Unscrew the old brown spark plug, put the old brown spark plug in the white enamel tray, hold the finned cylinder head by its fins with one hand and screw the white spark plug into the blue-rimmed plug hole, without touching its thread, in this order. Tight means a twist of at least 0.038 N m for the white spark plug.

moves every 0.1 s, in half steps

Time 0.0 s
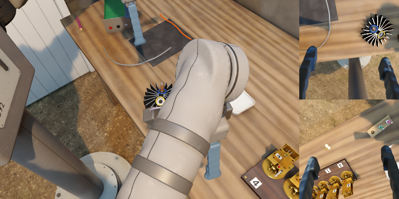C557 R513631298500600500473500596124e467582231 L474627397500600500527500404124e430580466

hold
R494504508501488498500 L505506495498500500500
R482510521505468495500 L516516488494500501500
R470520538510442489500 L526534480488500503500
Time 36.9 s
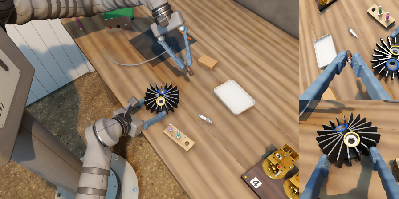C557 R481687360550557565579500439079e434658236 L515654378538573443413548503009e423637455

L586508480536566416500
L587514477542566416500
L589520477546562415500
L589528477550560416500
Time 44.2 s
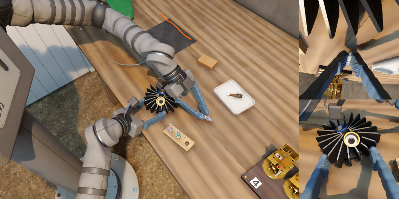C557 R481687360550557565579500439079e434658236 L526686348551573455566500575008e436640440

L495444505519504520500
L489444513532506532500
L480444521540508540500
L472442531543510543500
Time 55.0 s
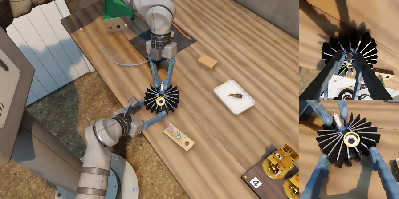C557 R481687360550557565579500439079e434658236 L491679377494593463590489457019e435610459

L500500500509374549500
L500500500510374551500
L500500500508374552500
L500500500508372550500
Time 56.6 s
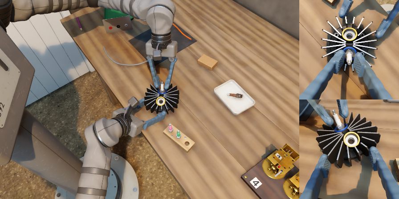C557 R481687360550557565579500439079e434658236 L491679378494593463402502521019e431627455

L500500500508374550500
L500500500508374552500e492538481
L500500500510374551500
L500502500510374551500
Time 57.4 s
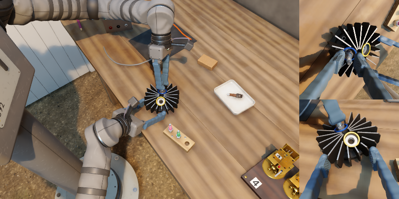C557 R481687360550557565579500439079e434658236 L491679378494593463459464416019e429637450

hold
hold
L500498500500502498481
L498498500499510496500
L499498502498546482500
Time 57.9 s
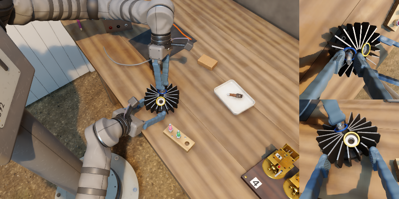C557 R481687360550557565579500439079e434658236 L491679378494593463458464417019e429637450

L500500500494588466500
L500498502491614455500
L500500500491624451500
L500498500492624448500
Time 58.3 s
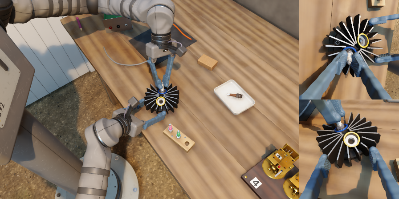C557 R481687360550557565579500439079e434658236 L491679378493593463417474451008e430632453

L500498500492626448500
L500498500492626450500
L500498498492626450500
L500498498491624451500
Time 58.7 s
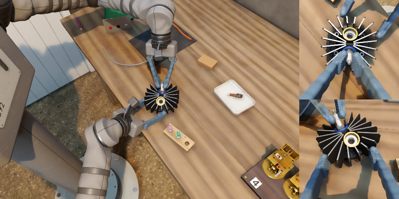C557 R481687360550557565579500439079e434657236 L491679378494593463404504527008e431626456

L500498498491624451500
L498498500491626451500
L498498500492626448500
L500498500490626449500e503482505
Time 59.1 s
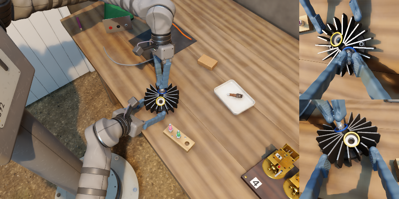C557 R481687360550557565579500439079e434657236 L491679378494593463465533588008e432621457

L500500500491626451500
L500500500492626450500
L500500500492624450500
L500500500491624451500
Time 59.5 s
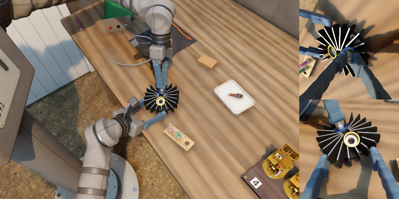C557 R481687360550558565579500439079e434657236 L491679378494593463537536585008e433617458

L500500500491624451500
L500500500492626450500
L500500500492626450500
L500500500492626450500
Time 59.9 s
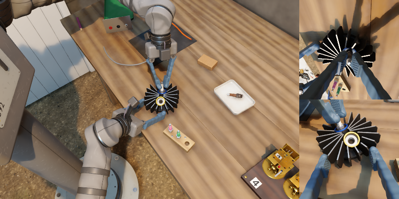C557 R481687360550558565579500439079e434657236 L491679377494593463597514520008e434614459

L500500500491626451500
L500500500491626451500
L500500500491626451500
L500500502492626450500
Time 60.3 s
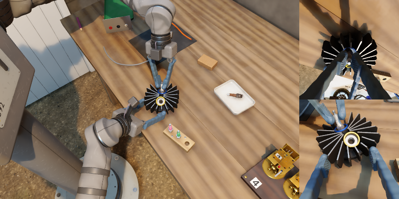C557 R481687360550558565579500439079e434657236 L491679377494593463588487454008e435610460

L500500500492626450500
L500500500492626450500
L500500500491618453510
L500500500494584466500
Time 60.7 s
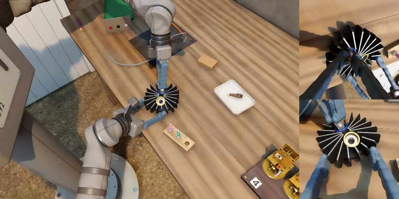C557 R481687360550558565579500439079e434657236 L491679378494593463514464408008e435607460

L500500500498546482500
hold
hold
hold
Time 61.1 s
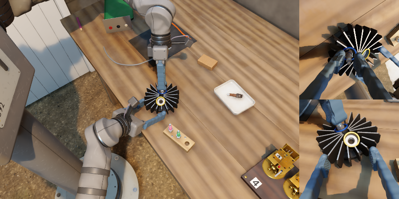C557 R481687360550558565579500439079e434657236 L491679378494593463492463408018e436606460

L500500500500500500500
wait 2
L500500500502456518500
L500500500506412534500
L500500500509382547500
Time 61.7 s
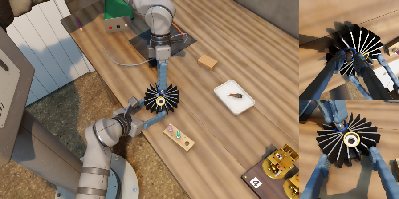C557 R481687360550557565579500439079e434657236 L491679377494593463526466410018e435607460

L500500500509376549500
L500500500508374550500
L500500502508372550500
L500500502508372550500
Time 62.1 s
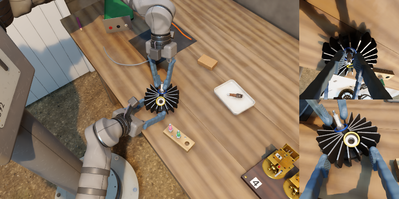C557 R481687360550557565579500439079e434657236 L491679378494593463590489457018e435610460

L500500500508374550500
L500500500510374551500
L500500500510374551500e497526495
L500500500509374549500
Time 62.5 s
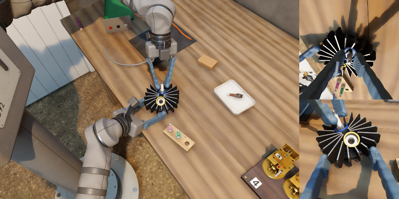C557 R481687360550557565579500439079e434657236 L491679378494593463592520533018e434613459

L500502500509374549500
L500500498508374550500
L500500498508372550500
L500500500509372549500
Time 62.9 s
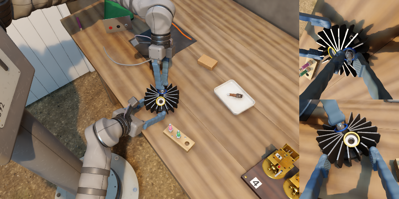C557 R481687360550557565579500439079e434657236 L491679378494593463532537587018e433618458

L500500500510374551500
L500500500510374551500
L500500500508374550500
L502500500509374549500
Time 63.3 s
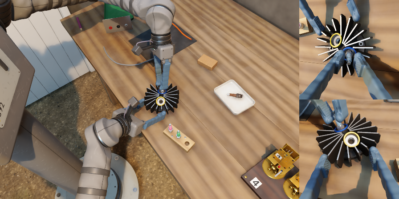C557 R481687360550557565579500439079e434657236 L491679378494593463460532586018e432622457

L500500500509374549500
L500500500510374551500
L500502500508372550500
L500500500508372550500
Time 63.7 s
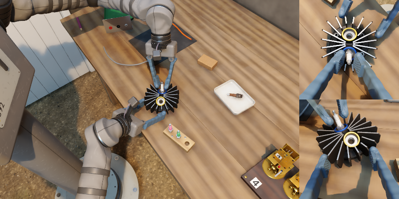C557 R481687360550557565579500439079e434657236 L491679378494593463402502520018e431627455

L500500500508374550500
L500500500510374551500e495536481
L500502500510374551500
L500502500510374551500
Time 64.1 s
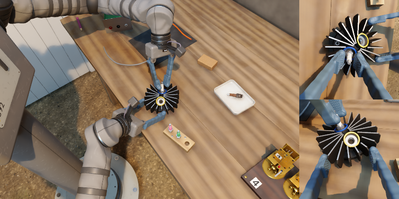C557 R481687360550557565579500439079e434657236 L491679378494593463421473445018e430633453

L500500498507382548500
L500500500506418534500
L500500500502458516500
hold
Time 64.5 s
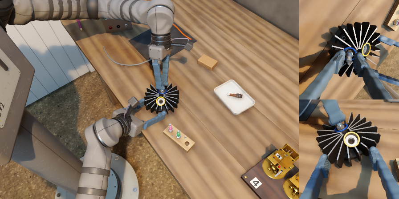C557 R481687360550557565579500439079e434657236 L491679378494593463460464416018e429637450

L500500500500498500500
hold
L500500500500502500482
L500500500500504500500
L500498500499512496500
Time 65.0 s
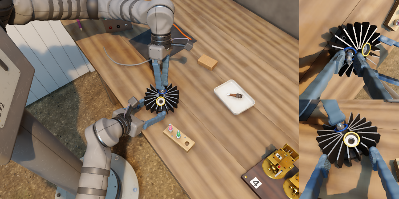C557 R481687360550557565579500439079e434657236 L491679378494593463459464416018e429637450

L500498500497546480500
L500500502494586464500
L500500500493614454500
L500498500492624450500
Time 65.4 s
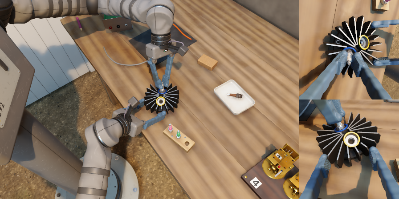C557 R481687360550557565579500439079e434657236 L491679378494593463416475451009e429633452

L500498500492624450500
L500498500492626450500
L500498500492626450500
L500500500492626450500
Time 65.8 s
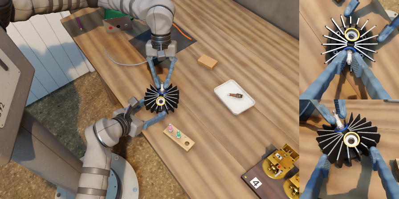C557 R481687360550557565579500439079e434657236 L491679378494593463402500517009e431627455

L500498500491626451500
L498498500491624451500
L498500500491624451500
L498500500492626450500
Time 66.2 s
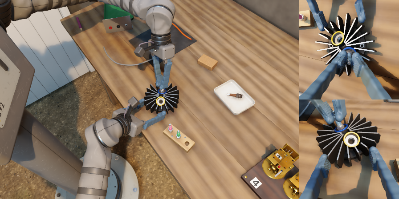C557 R481687360550557565579500439079e434657236 L491679378494593463455531584009e432622457

L500500500492626450500
L500500500492626450500
L500500500491626451500e503484505
L500500500491626451500
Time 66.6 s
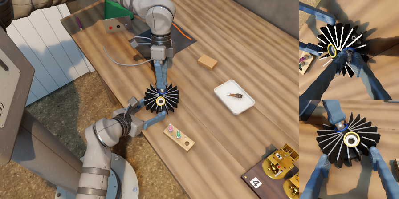C557 R481687360550557565579500439079e434657236 L491679378494593463537537585009e433618458

L500500500491624451500
L500500500492624450500
L500500500492626450500
L500500500491626451500
